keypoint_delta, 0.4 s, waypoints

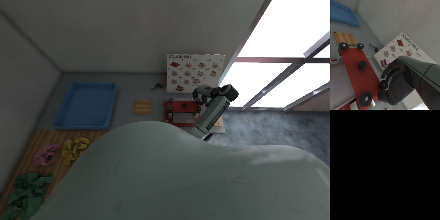R 231 747 457, -2 100 1, -48 -2 87, 37, tips 19 28 148, 30 84 150, 8 85 149, -13 49 78. Base. Camera 1699, 0 89 45, 100 0 0

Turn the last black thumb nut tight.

R472501513507499494503502502t500500500i500500500m500499501r500500501 B500500500
